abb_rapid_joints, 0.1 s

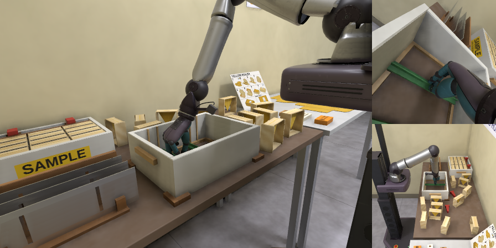R joints -8 68 28 103 -9 -1 -61, 398 297 814, 3 -14 -99, 7 99 -14, 0, tips 15 39 124, 24 51 126, 6 52 125, -10 43 56, -22 41 51. Torso joints 796. Base. Camera -129 680 1145, 75 -59 -31, -63 -78 -5
MoveAbsJ [-8.4,67.5,28.2,103.3,-8.8,-1.5,-61.1], vmax, fine, tool0;
g_MoveTo 0.0;
Set_thumb [15.0,38.9,124.2];
Set_index [23.8,50.8,125.9];
Set_middle [5.7,52.4,125.3];
Set_ring [-9.7,42.9,55.8];
Set_little [-21.9,41.5,51.0];
Set_torso [795.9];
Set_base [0.0,0.0,0.0];

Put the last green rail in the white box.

MoveAbsJ [-7.8,68.3,28.8,103.3,-9.3,-2.6,-61.4], vmax, fine, tool0;
Set_thumb [19.6,60.9,115.1];
Set_index [20.3,39.2,121.6];
Set_middle [5.3,45.0,121.8];
Set_ring [-9.8,42.3,55.9];
Set_little [-21.4,41.1,51.9];
